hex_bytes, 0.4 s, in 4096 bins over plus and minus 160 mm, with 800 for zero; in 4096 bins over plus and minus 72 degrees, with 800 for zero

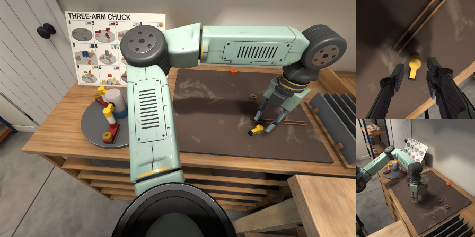R 292 401 319, 0 100 0, 61 0 -79, 39. Camera 1337, 0 78 63, 100 0 0

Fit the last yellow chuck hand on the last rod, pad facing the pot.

8007F18808007FF7FAAD5
